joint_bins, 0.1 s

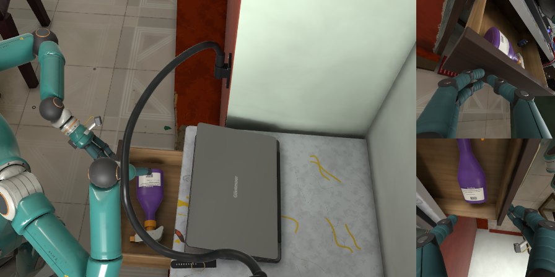R joints 16 79 72 137 -69 101 86, 374 -341 800, 41 29 -86, -76 64 -14, 98, tips 0 -58 146, 12 57 147, -12 56 147. L joints 118 30 -75 126 -143 61 17, 382 -220 696, 25 -78 -57, -51 -61 61, 4, tips 0 11 146, 12 -10 146, -12 -10 147. Torso joints 166. Camera 44 -980 2032, 39 39 -83, 75 -66 4

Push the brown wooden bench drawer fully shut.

128 128 128 128 128 128 128 198 128 128 128 128 128 128 128 128 128 130 122 126 113 125 121 122 8 128 128 128 128 128 128 128 128 128 128
